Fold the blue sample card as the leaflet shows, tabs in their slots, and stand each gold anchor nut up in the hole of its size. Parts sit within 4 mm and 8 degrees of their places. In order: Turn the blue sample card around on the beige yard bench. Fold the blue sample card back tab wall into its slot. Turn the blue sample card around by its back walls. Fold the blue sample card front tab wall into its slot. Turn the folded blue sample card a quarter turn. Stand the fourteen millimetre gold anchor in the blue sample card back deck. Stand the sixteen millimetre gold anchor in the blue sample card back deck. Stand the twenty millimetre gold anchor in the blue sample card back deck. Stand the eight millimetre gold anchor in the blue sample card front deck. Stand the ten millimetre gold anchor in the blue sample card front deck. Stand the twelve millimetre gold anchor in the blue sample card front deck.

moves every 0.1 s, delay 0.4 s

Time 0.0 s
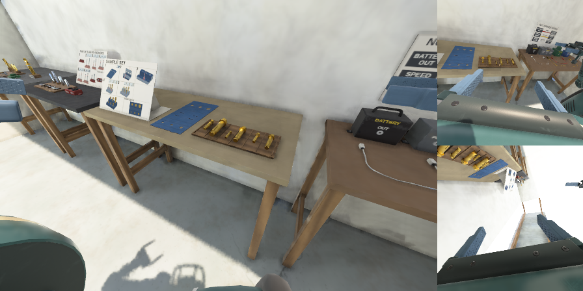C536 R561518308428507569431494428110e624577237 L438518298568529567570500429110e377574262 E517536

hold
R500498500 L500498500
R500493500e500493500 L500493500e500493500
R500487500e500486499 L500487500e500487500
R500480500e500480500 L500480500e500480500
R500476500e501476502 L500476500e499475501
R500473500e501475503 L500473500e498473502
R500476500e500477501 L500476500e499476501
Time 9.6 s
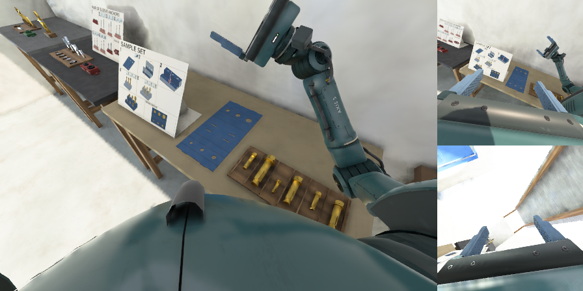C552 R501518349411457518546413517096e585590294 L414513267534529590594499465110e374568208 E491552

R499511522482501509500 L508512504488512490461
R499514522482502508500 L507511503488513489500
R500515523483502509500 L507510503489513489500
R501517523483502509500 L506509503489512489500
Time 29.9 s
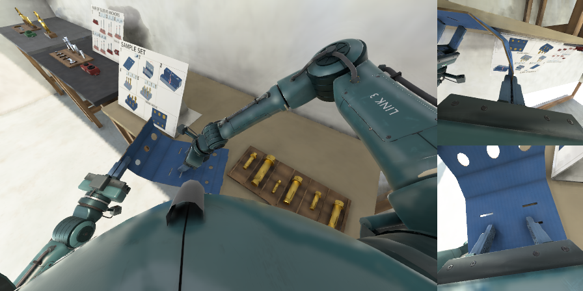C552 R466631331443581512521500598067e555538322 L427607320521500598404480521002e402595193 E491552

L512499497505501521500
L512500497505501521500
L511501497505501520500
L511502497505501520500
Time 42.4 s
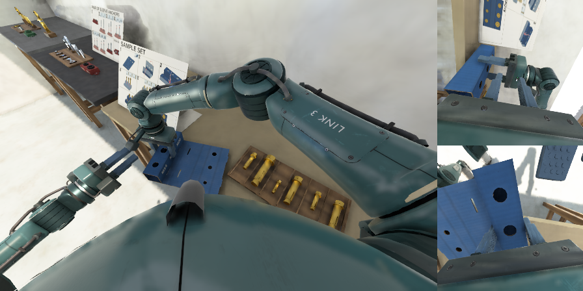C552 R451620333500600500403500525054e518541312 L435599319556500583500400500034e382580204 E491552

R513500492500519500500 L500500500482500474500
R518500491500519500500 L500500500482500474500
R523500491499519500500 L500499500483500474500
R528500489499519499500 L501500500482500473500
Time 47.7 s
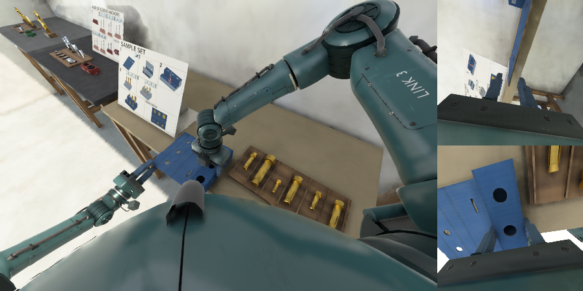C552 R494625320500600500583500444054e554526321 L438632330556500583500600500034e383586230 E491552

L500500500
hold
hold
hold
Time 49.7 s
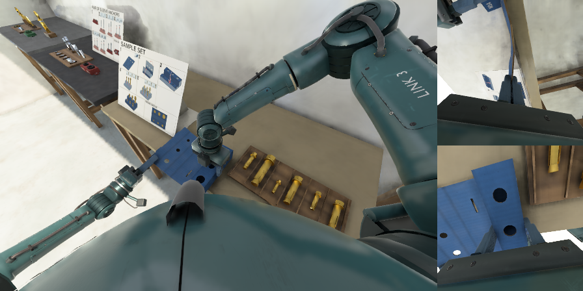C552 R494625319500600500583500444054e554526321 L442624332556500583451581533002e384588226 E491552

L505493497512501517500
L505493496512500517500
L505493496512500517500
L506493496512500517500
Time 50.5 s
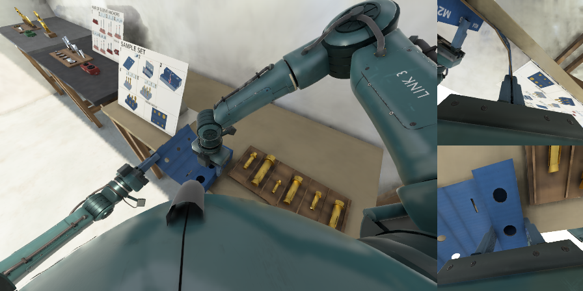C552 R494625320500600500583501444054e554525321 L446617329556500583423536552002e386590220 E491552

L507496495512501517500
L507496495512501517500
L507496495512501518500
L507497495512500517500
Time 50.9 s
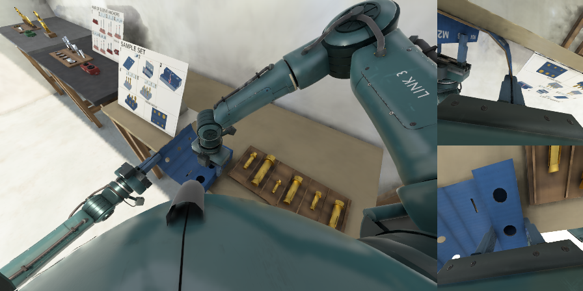C552 R494625319500600500583501444054e554525321 L448615327556500583418510556002e387591217 E491552

L507498495512500517500
L507498495512501517500
L507498495512501517500
L507498494512501517500
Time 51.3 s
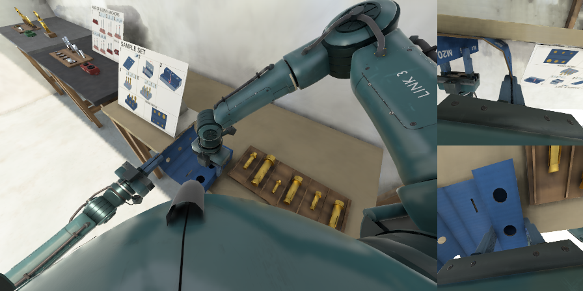C552 R494625319499600501583501444054e554525321 L451613326556500583419481555002e389593215 E491552

L507498494513500517500
L507499495513500518500
L507500495512501517500
L506500495512501517500
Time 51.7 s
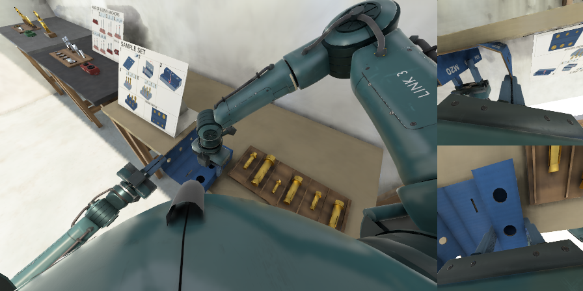C552 R494625319499600501583501444054e554525321 L454613323556500583427454550002e392595212 E491552

L507501495512501517500
L507501494512501517500
L507502494512501517500
L506502495512501517500
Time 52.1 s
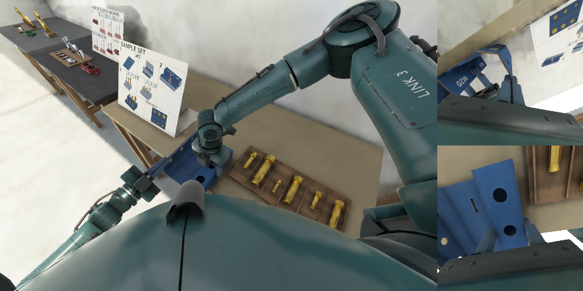C552 R494625319499600501583501444054e555525321 L457613321556500583441430540002e395597209 E491552

L506502495512501517500
L506503495512501517500
L506503495512501517500
L506504495512501517500
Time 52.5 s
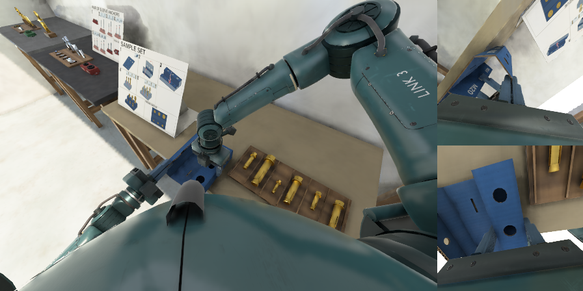C552 R494625319499600501583501444054e554525321 L460613319556500583461412527002e398599207 E491552

L506504495512501517500
L506504495512501518500
L505504495512501518500
L505505495512501517500
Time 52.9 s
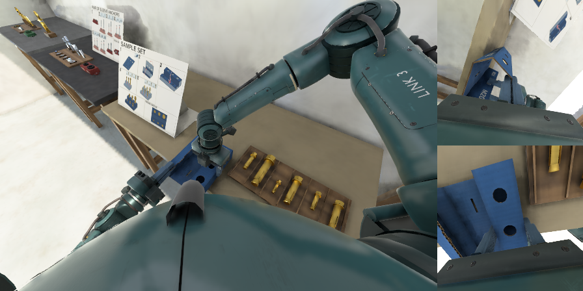C552 R494625319499600501583501444054e554525321 L462614318556500583483402512002e402600204 E491552

L504506496512501517500
L504506496512501517500
L504506496512501517500
L504506496512501517500
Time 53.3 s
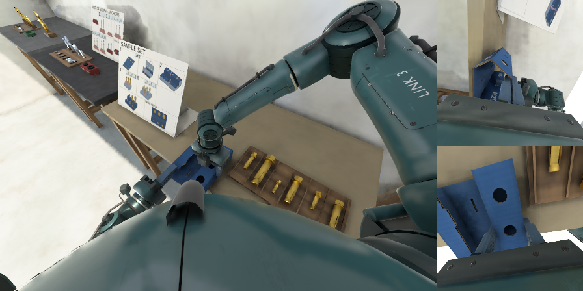C552 R494625319499600501583501444054e554525321 L465616316556500583508400495002e406602202 E491552

L503506496512501517500
L503506496512501517500
L503506496512501517500
L502507497512501517500
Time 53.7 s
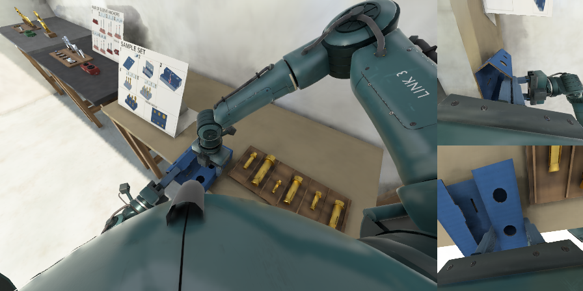C552 R494625319499600500583501444054e554525321 L467618315556500583534409477002e413604199 E491552

L502507497512501517500
L502507497512501517500
L502506497512500517500
L502507496512500517500
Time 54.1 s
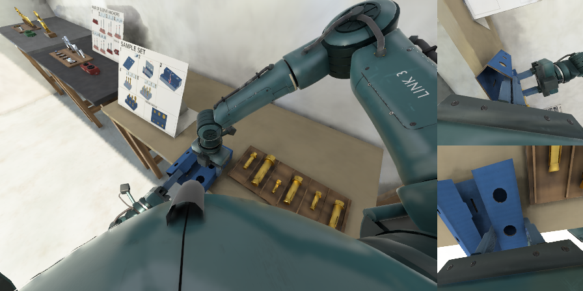C552 R494625319499600500583501444054e554525321 L468620314556500583552423464002e417606198 E491552

L502507496512500517500
L502507497512501517500
L502506497512501517500
L501506498512501517500
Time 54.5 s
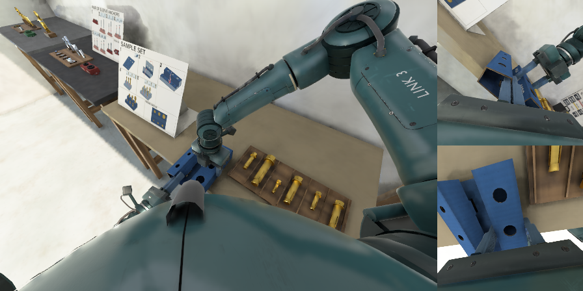C552 R494625319499600500583501444054e554525321 L469623313556500583570447452002e425607195 E491552

L501507498512501517500
L501507498512501517500
L501506497511500516500
L501504498507500510500
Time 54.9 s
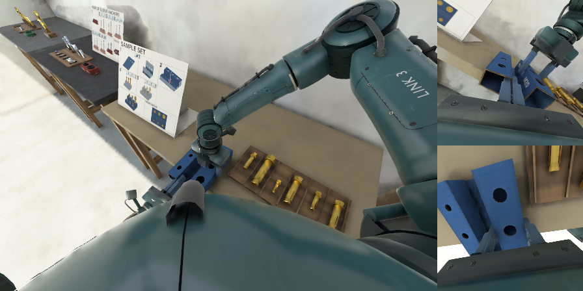C552 R494625319499600500583501444054e554525321 L470626313556500583580475446002e431608194 E491552

L500504498
L499504499501501501500
hold
hold
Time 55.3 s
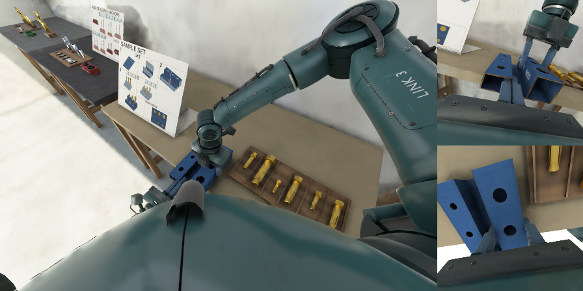C552 R494625319500600500583500444054e554526321 L470627313556500583583499444002e435609194 E491552

hold
L497505500
L496505501
L495505502
L493505503
L492505503
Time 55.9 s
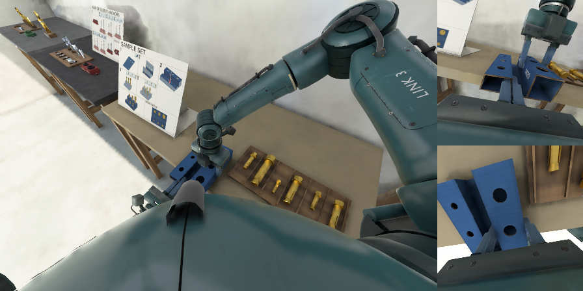C552 R494625319500600500583500444054e554526321 L470627313556500583583500444002e435609194 E491552

L492505503
L492505503
L492505504
L493502503
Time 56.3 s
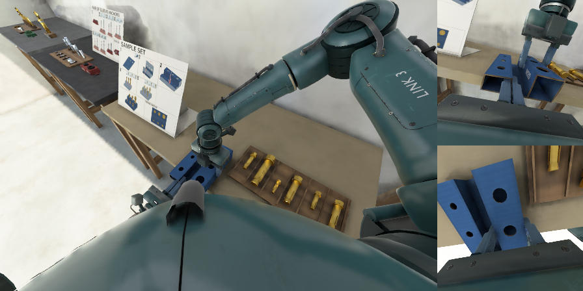C552 R494625319499600500583501444054e554526321 L470627313557500582582501443002e434609195 E491552

L493502503
hold
hold
L494502501
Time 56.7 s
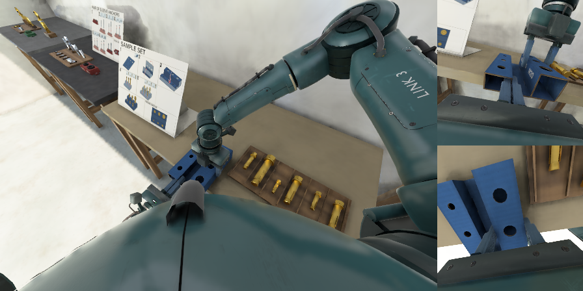C552 R493625319499600500582501443054e554526321 L469628314557500582582501443002e434609196 E491552

L495502501
L497501499
L500500497500498499520
L501500497
hold
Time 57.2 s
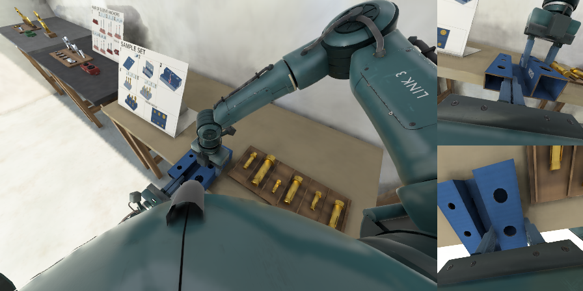C552 R493625320499600500582501443054e554526321 L468628314558500582582501442002e433609197 E491552

L500499500
hold
hold
hold
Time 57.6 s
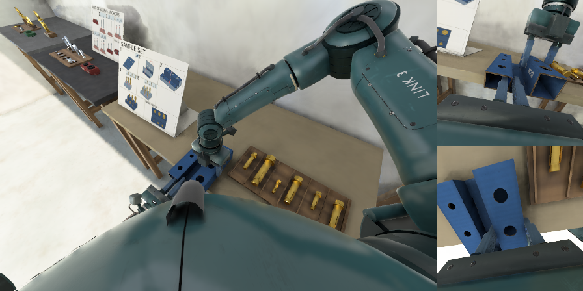C552 R494625320499600500583501444054e555526321 L469628313557500582582501443016e434609195 E491552

hold
L499500499
L493500491
L487499483
L484493482500502500500
R502501500 L484483487499504500500
R500492500 L486470498499508501500
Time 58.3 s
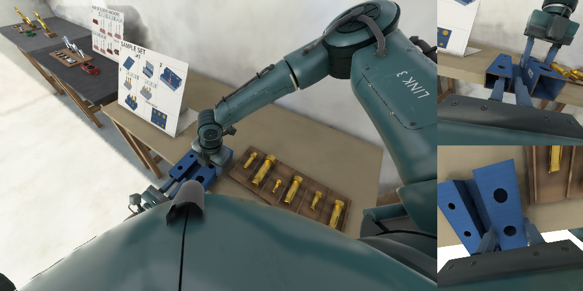C552 R494625320499600500583501444054e555526321 L468628313556500583583500444022e434609195 E491552

R499483502500499499500 L488461509500511501540
R499479508500495499500 L490460522500513501540
R501483514500490500500 L493466531499514501540
R503491519500485500500 L496476540499515501540
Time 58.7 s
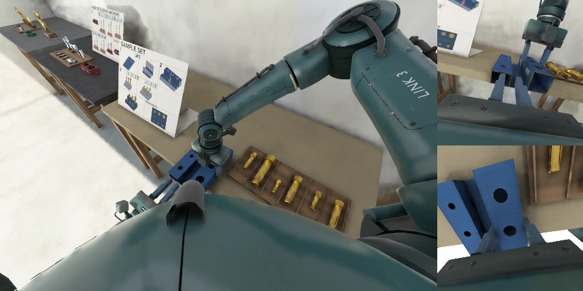C552 R494625320499600500583501444054e555525320 L462623306560501580580500440022e425604190 E491552

R505497522500482500500 L498485545499514501540
R506500522500481500500 L498490548500513501540
R506500523500481500500 L499492548500513501537
R506501522500481500500 L499493548499513501500
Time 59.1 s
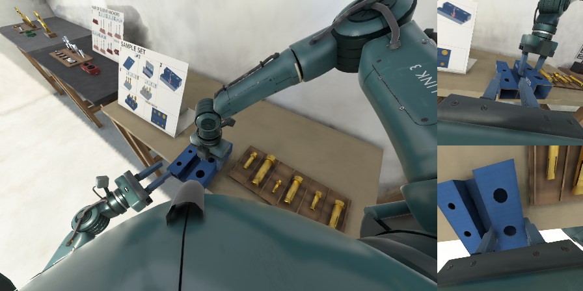C552 R494617323500600500588500452054e558523320 L458608316574503568568501426048e405603208 E491552

R505501522501481500500e502505501 L499493548499513501500
R505501523501481500500e501505501 L499493547499513501500
R506501522500482500500e501506501 L499493544500512502500
R506501522500482500500e502508501 L499495537500510502500
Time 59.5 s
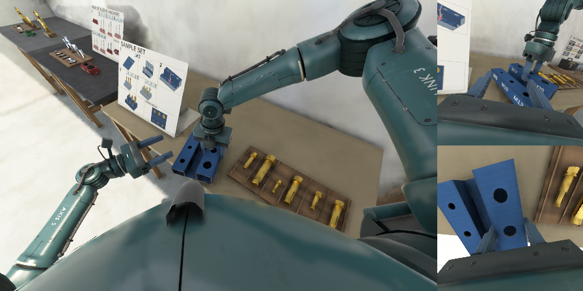C552 R496617331500600500597500474054e560525320 L457604333584504554554501416079e402604229 E491552

R506500523501481501500e502507501 L499496528500507501500
R505500523501481500500 L500498516
R506500522500481500500
R505500521500481500500 L500500500500500501500
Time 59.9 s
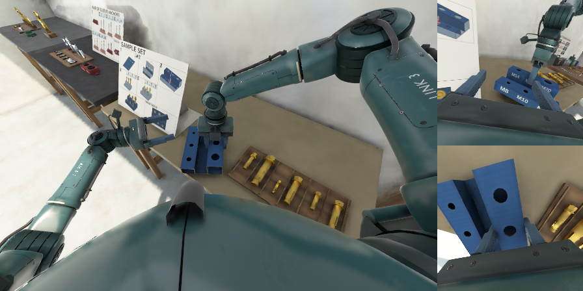C552 R498618342500600500600500504054e561529321 L456602355593506535535501406098e407596263 E491552

R506500522500481500500 L499500500
R505500522501481500500
R505500522501481500500
R505500522500481500500
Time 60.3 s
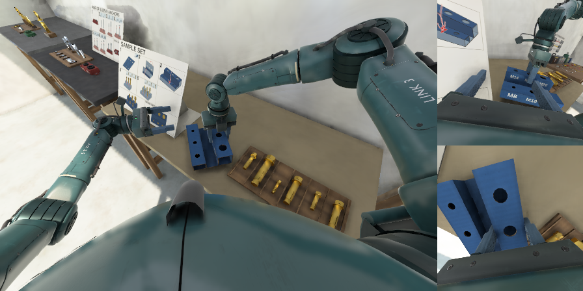C552 R501618351500600500595500531054e562532321 L456601360595507531531500405098e408593268 E491552

R506500523500481500500
R506501523500481500500
R506501522501481500500e491506501
R505501522501481500500e489506500
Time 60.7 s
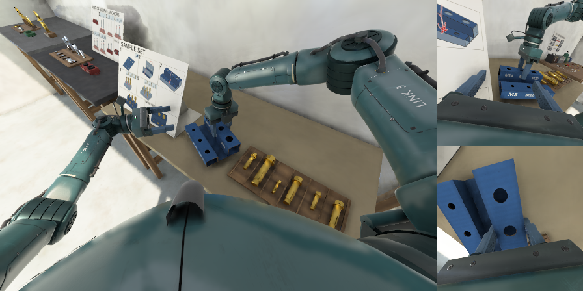C552 R503618360500600500583500556054e560536321 L456601360595507530530501405098e408593269 E491552

R505502522501482500500e488509500
R504507517500486500500e487512500
R503513510500491500500
R501516505500495500500
